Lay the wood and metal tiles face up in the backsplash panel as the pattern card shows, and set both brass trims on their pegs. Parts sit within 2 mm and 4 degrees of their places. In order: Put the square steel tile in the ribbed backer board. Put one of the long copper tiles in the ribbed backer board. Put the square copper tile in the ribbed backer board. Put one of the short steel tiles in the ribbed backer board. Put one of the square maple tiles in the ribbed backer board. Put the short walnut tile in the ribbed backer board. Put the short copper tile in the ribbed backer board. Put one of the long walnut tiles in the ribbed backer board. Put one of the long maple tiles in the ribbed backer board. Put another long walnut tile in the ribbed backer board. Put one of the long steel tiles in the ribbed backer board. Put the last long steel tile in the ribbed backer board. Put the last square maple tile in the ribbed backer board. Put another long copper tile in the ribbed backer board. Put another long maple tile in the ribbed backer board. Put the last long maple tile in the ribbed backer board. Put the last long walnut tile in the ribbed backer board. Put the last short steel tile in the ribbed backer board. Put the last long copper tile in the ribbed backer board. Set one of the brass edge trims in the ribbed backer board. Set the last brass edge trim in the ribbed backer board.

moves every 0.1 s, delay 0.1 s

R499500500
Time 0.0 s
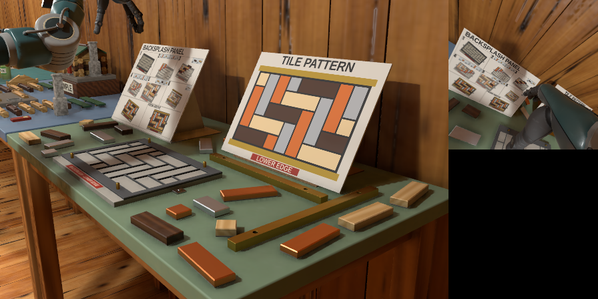C517 R425514589500600499586500550096t515488623i521606624m504606625r487607622l472604602e407517512

R499497500
R498490500e500491500
R498481499e500482500
R498474499e500476500
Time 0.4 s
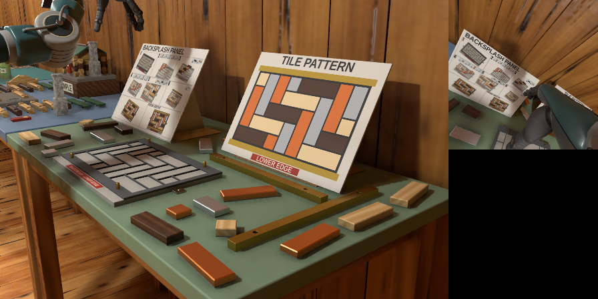C517 R424510589500600499586500551096t515488623i521606624m504606625r487607622l472604602e407513512

R499472499e499473501
R499473500e499473501
R499477500e500477500
R499480500e500480500
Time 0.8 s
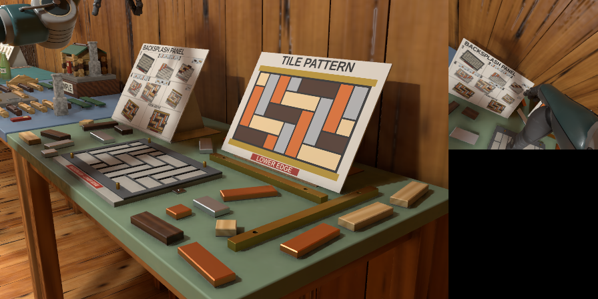C517 R425500589500600499586501551096t515488623i521606624m504606625r487607622l472604602e406503512

R499485500e501484499
R498493500e501492499
hold
hold
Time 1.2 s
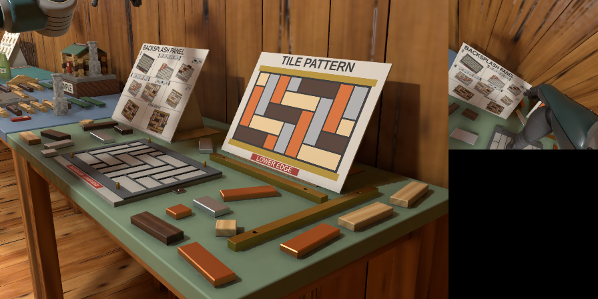C517 R424496589500600499586501551096t515488623i521606624m504606625r487607622l472604602e407499512

R499499499
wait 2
Ri499500500m500491500r500498500
Ri497500500m500470494r500475500l501490505
Ri495500500m501448474r501445484l504460505
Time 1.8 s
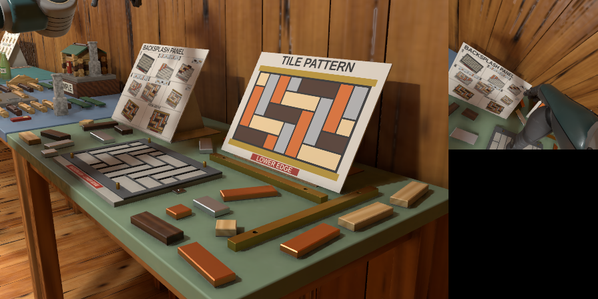C517 R425496589500600499586501551096t515488623i521606624m504600625r487605622l472604602e407499511

Ri495500500m502450454r502441458l507438483
Rm502471458r502463446l506449456
Rr501488463l503477457
Rl500498474
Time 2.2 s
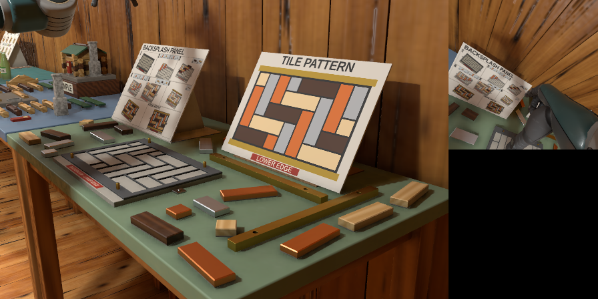C517 R425496589500600499586501551072t515488623i515605624m506544579r489540574l479538575e407499511

Rm500500498r500501497l500500494
Rm500500499r501501499l501500498
Rl501500498
Rr500500499
hold
Rt500501500i500496501
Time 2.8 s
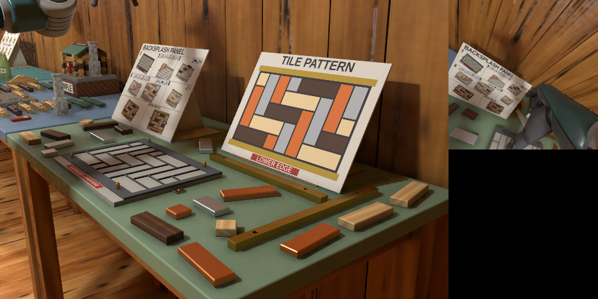C517 R425496589500600499586501551072t515488623i515605624m506544575r490540566l479539560e407499511

R495505497t500506502i500488502
R490514493t500512501i500483497e508511492
R485525489t500514500i500486494e515514483
R480533485500499500500t500511498i500489488e520514476
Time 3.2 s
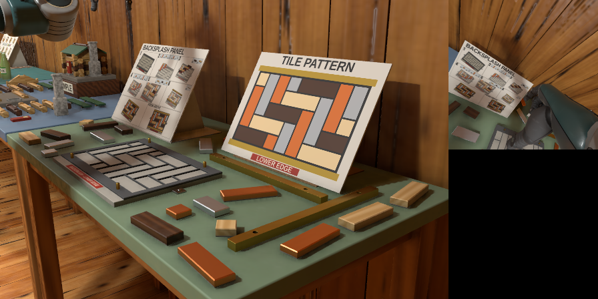C517 R421501587500600500586500551051t515500625i515587622m506544575r490540566l479539560e410502508

R476540482t500509493i501489486e521515471
R473544480500498500500t500511486i500496492e520512470
R472546480t501510485i501497495e518508470
R471546479500498500500t500507494i500500499e516503471
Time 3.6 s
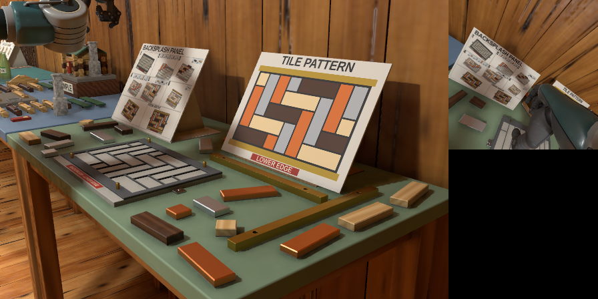C517 R412518579501600500585499552032t516514612i516579609m506544575r490540566l479539560e418507496

R471547480t499506502i501491496m500500498r500500499l500501498e513498475
R472546480500498501500t500500498i500499499m500500499r500500501l500501500e511493477
R472545480t500503496i500497498r500500499l500500499e509490481
R472546480500498500500t500497497i499503501m500500501r500500501l500500501
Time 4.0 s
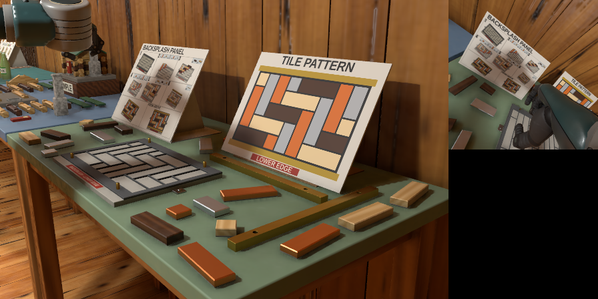C517 R401537571501600501584499554026t516518609i516574607m506544573r490540566l479539559e423505487

R472547480t500500498i500502501e503513492
R472547481e502520494
R474547481500499500500i500501500
R474549482499498500500
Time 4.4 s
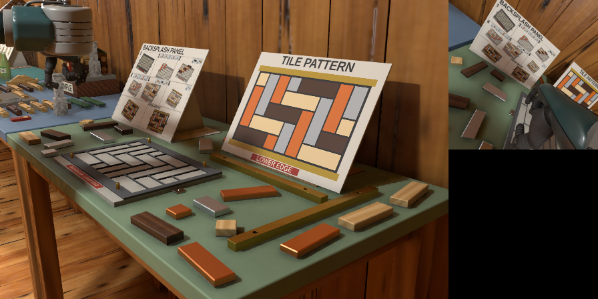C517 R390557562501600501583498556027t516517607i516576608m506544574r490540566l478539560e423513485

R476550483499498500500
R478551485500498500500e495529498
R482548487e495526497
R486542491500499499500e495523498
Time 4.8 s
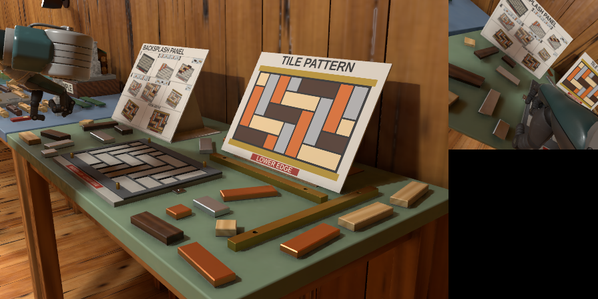C517 R382577556501600501582498558027t516518607i516576608m506544574r490540566l478539560e422524484

R491533494500499499500e495523496
R495524497500499500500e495520495
R498515499
R498508500
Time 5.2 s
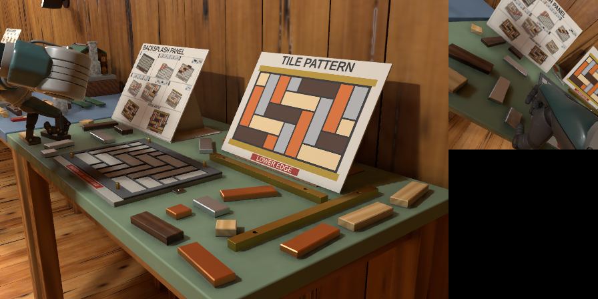C517 R379588554502600501581498559027t516518607i516576608m506544574r490540566l478539560e420532482

hold
hold
R499500501
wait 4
R498499500
hold
hold
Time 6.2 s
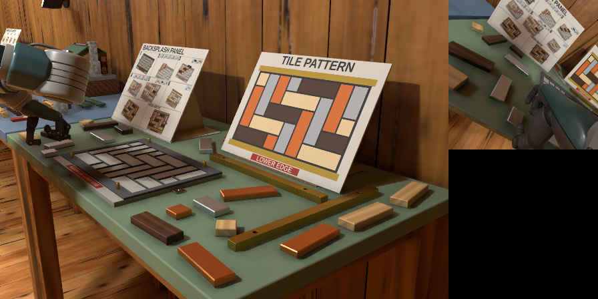C517 R379588554502600502581498559027t516518607i516576608m506544574r490540566l478539560e420533482

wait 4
R497506501
R496512501
R496516501
R498515500
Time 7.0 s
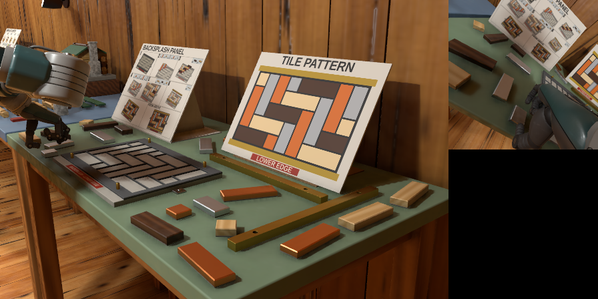C517 R378592555502600502581498559027t516518607i516576608m506544574r490540566l478539560e419535483

R498511500
R499507500
R499504501
R499503500
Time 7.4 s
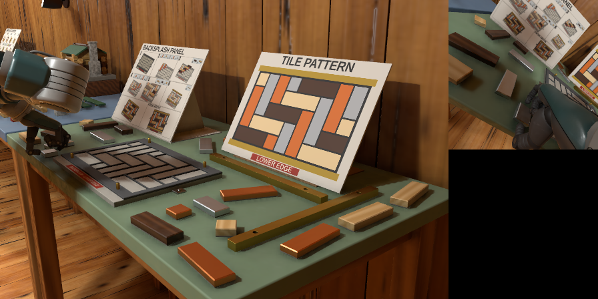C517 R378596555502600502581498559027t516518607i516576608m506544574r490540566l478539560e418537482

hold
R499500500
hold
Rt501505500i501495500
hold
Ri501495500
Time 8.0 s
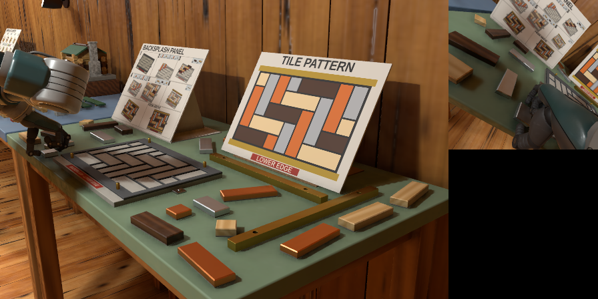C517 R378596555501600502581498559024t516520607i517574608m506544574r490540566l478539560e418537482

Rt500502500i500495500
Ri500495500
Rt500499499i500498499r500500499
Rt500505498i501494497m500500497r500500497l501500498
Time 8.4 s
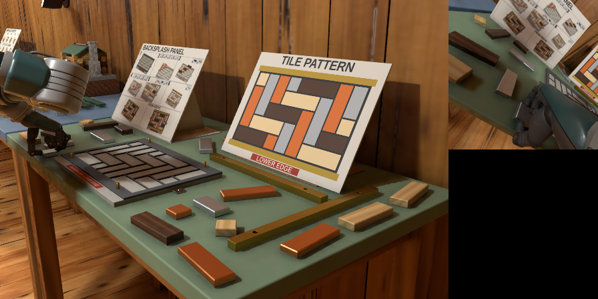C517 R378596555502600502581498559020t517522607i517569608m506544574r490540566l478539560e418537482

Rt501511496i502491495
Ri502490496m500500497r500500497l501500497
Rt501513496i502488496m500500497r500500497
Rm500500497r500500497l501500497
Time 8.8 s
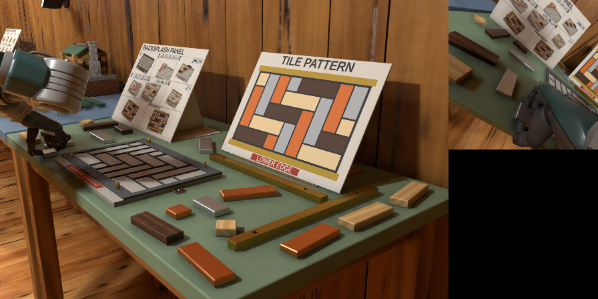C517 R378596555502600502581498559019t517522606i518569607m506544571r490540563l479539557e418537482

Ri502487495m500500497r500500497
Rm500500497r500500497l500500498
R499495500m500500497l500500498
R499485500m500500497r500501497l500500498e503490502
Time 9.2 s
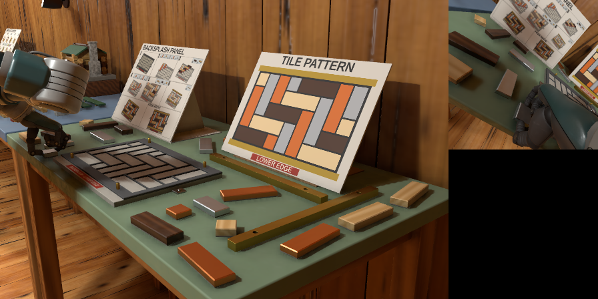C517 R378596554502600502581498559019t517523607i517569608m506544567r490540559l479539554e418537482

R502473500e506484501
R506462500m500501498l500501498e509478498
R518461498
R533466496500499500500m500501498r500501499l500501499
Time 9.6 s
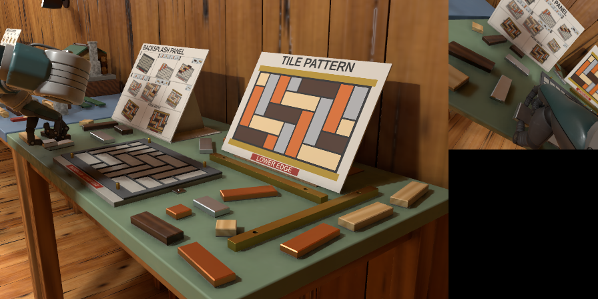C517 R380584554502600502581498559019t517523607i517569608m506545564r490541557l479540552e421529481

R545478494
R552488493e514481460
R554495493r499502499l500501500e510486461
R554498494e508486463
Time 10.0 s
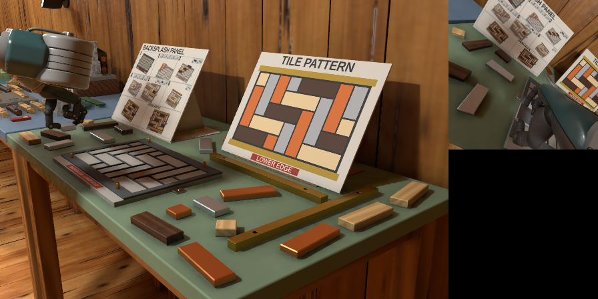C517 R399577552501600501580498560019t517523607i517569608m506545562r490542556l478541551e427521466

R554499494500499500500
R554499493
R554499493
R554499493
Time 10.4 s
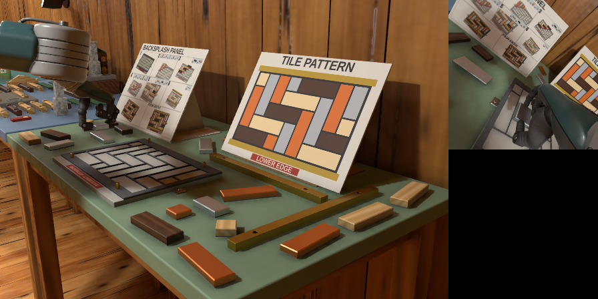C517 R422577549501600501580499560019t517523607i517569608m506545562r490543556l478542551e429518453

R554500494e500495483
R553503493e500495486
R548509494e500498492
R538516495501499500500
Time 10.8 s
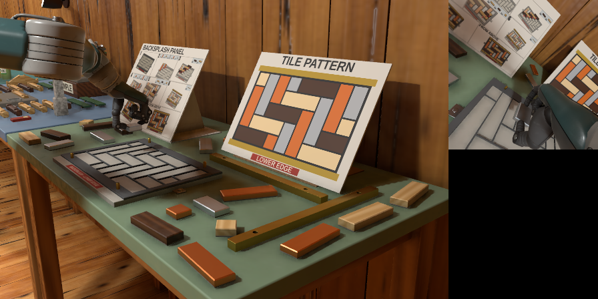C517 R444578547501600501580499560019t517523607i517569608m506545562r490543556l478542551e429516448

R525519497
R512519498
R503514500
R499509500
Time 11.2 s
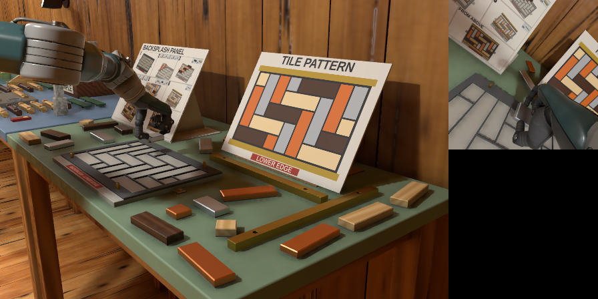C517 R454585546500600501579499561019t517523607i517569608m506545562r490543556l478542551e428520448

R499503500
R499501500
hold
hold
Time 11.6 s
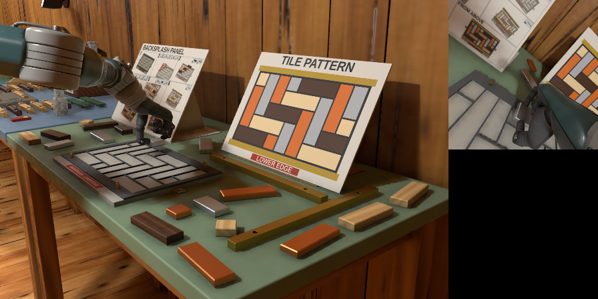C517 R454587546501600501579499561019t517523607i517569608m506545562r490543556l478542551e428520448

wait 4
R498504500499501499500
R498509500
R498512501
R499512501499500500500
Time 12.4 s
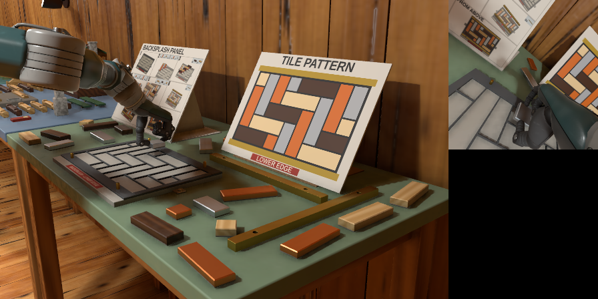C517 R454590546501600501580498560019t517523607i517569608m506545562r490543556l478542551e428522449

R499510500
R499508500
R498504500
R499503500t500510497i501490497
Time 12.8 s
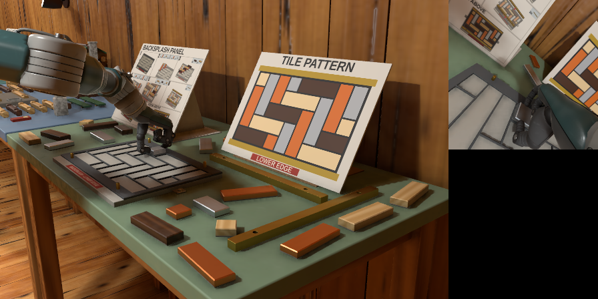C517 R454593546501600500580499561019t517523607i518569608m506545562r490543556l478542551e427524449

Rt500503499i500496499
Rt500499500i500501500
Rt500498500
Rt500497500i500502500
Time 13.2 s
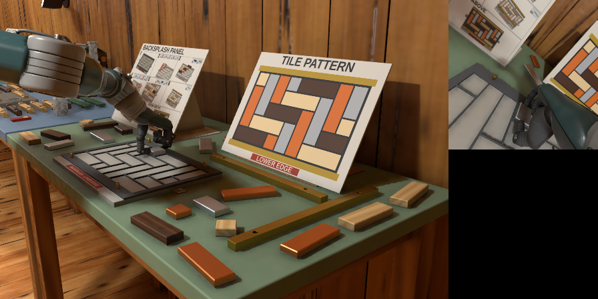C517 R454594546501600500580499561020t517522607i517570608m506545562r490543556l478542551e427524450

Rt500497500i500502500
Rt498496500i499504500
Ri499504500
Rt500499500i500504500
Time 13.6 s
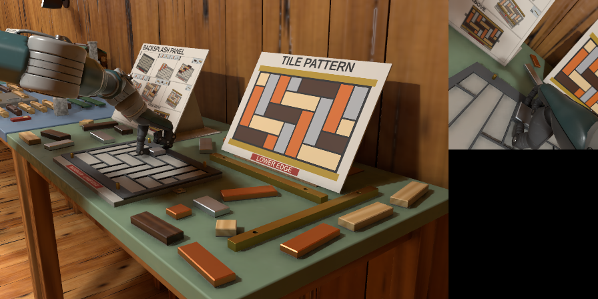C517 R454594546501600500580499561026t516518607i517573607m506545562r490543556l478542551e427524450

hold
Rt501501500
hold
hold
R498489500i500499500
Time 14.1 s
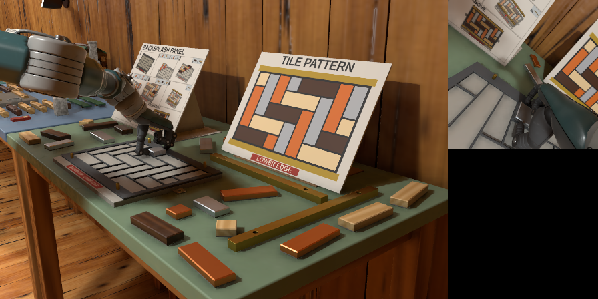C517 R454594546501600500580499560027t516518607i517576607m506545562r490543556l478542551e427524450

R498478498t500499500i500502500m500499503r500499502l500499501e502488496
R501467490i499501500m500499506r501496503l500500503e503479488
R504465478r500499505l500499503
R509471463500501500500m500500506r500499503l501498506
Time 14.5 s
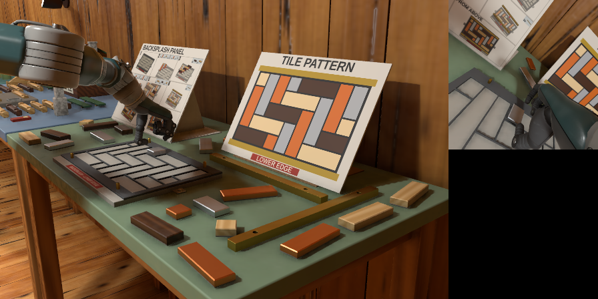C517 R455583542502600500580499560028t517517607i516577607m506544568r490540559l478541554e428517444

R512482452m500500506r500501505
R513492445500501500500l500500503
R514497444r500501503l500500502e485494451
R513499444500501500500m500500501r500500502e483492454
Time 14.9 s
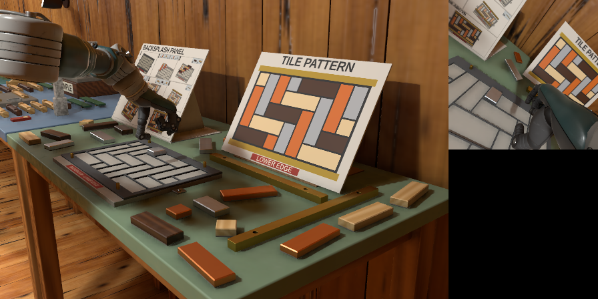C517 R461578520502600500580498559028t517517607i516577607m506544573r490541564l478540558e424514425

R514499445e481493457
R514500444500501500500r500499501e479493459
R514500444r500499501
R514499444500501500500
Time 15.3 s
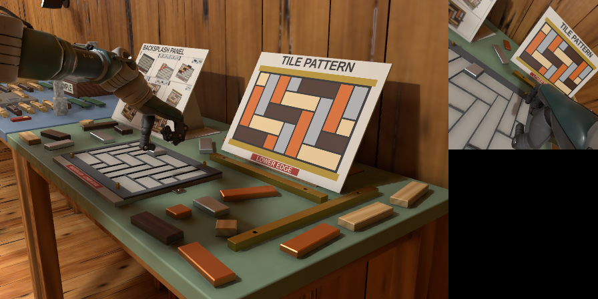C517 R468579498502600500581498559028t517517607i516577607m506544574r490541566l478539559e416511408

R514499444
R514499444500501500500
R514499444
R514499444500501500500
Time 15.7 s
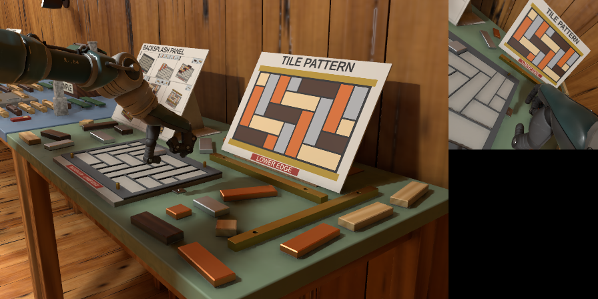C517 R474578475502600500582498558028t517517607i516577607m506544574r490540566l478539559e406509395

R514499444500501499500
R514499444
R514499444500501500500
R514499444500501500500
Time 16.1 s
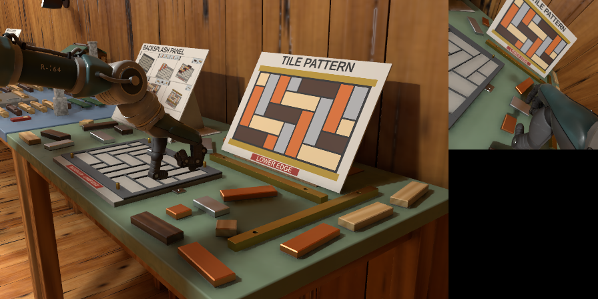C517 R481578452502600500582498557028t517517607i516577607m506544574r490540566l478539559e397507387

R515498444
R514498444500501499500
R514499444
R514502444
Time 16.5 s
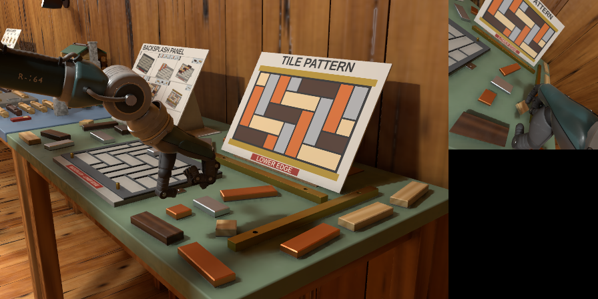C517 R487578429502600501583498556028t517517607i516577607m506544574r490540566l478539559e393507384

R513505447500501500500
R511512456
R508518467499501499500
R504520480
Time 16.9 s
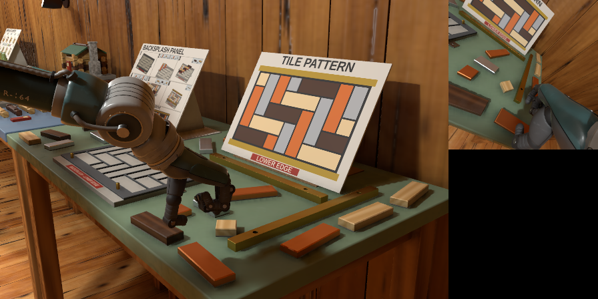C517 R493583410502600501584498555028t517517607i516577607m506544574r490540566l478539559e395508385

R501517490
R499511498
R498506500
R498502501
